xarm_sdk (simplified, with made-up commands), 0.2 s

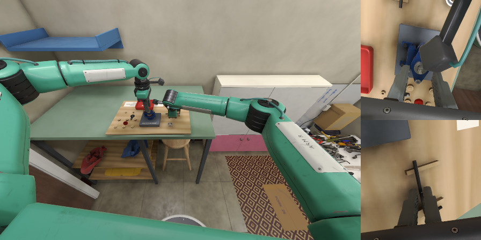R 709 119 30, 49 6 -87, 86 10 50, 10. L 643 249 121, 0 0 -100, -99 -12 0, 34. Camera 138 11 535, 71 8 -70, 11 -99 0
right.set_servo_cartesian([709.5, 119.2, 30.1, 150.1, -0.2, 96.8])
right.set_gripper_position(78)
left.set_servo_cartesian([643.2, 248.9, 121.1, 179.9, 0.1, -83.2])
left.set_gripper_position(266)

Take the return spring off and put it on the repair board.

right.set_servo_cartesian([710.7, 119.1, 29.0, 150.1, -0.3, 96.8])
right.set_gripper_position(77)
left.set_servo_cartesian([643.4, 248.7, 105.4, 179.9, 0.1, -83.4])
left.set_gripper_position(243)
